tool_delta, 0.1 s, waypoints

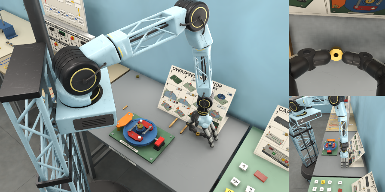R 320 1128 954, 1 100 0, 81 -1 -59, 17, tips 0 -22 158, 30 99 174, 0 18 160, -30 101 174. Base. Camera 1151, 0 66 75, 100 0 0

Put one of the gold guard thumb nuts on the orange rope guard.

R481455482500499480485t500509496i500498501m500487493r500498501 B500500500
